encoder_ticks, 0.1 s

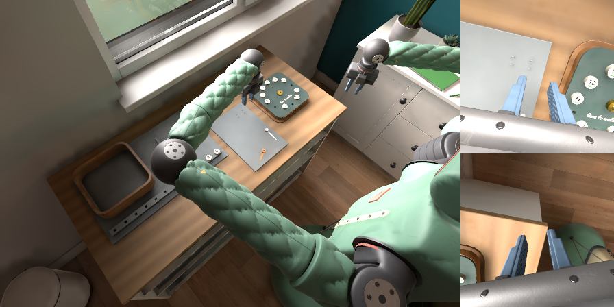R joints 100 98 -99 136 -90 92 108, 455 -511 90, 0 0 -100, -94 -34 0, 30. L joints 99 13 -100 92 -82 81 72, 752 -149 88, 0 0 -100, -9 -100 0, 33. Torso joints 527. Base. Camera 302 453 968, 32 -36 -88, -73 -69 1
3191,3168,926,3596,1021,3094,3276,30,3171,2198,907,3095,1111,2969,2870,33,527,0,0,2048

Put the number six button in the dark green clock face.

3192,3168,927,3595,1022,3096,3276,30,3184,2275,894,3166,1113,2964,2862,33,526,0,0,2048
